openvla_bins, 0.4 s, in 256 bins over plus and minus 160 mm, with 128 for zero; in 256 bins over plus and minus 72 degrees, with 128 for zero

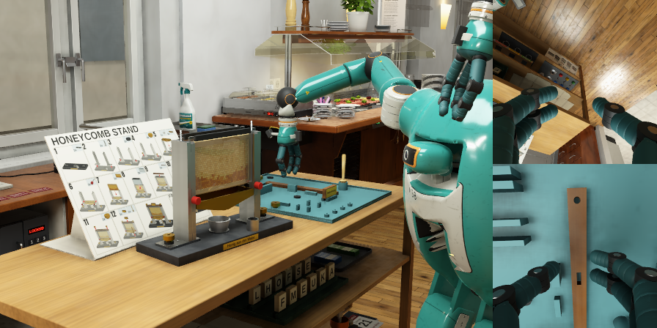R 134 22 2050, 1 98 20, 56 -18 81, 33, tips 0 -26 146, 12 25 147, -12 24 146. L 350 -90 1060, -27 95 17, -3 16 -99, 38, tips 0 28 146, 12 -27 146, -12 -27 147. Base. Camera 480, 0 -98 -19

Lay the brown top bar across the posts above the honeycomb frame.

133 156 134 129 129 129 67 128 128 128 128 128 128 128 128 128 128 128 128 128 128 128 77 128 128 128 128 128 128 128 128 128 128 128 128
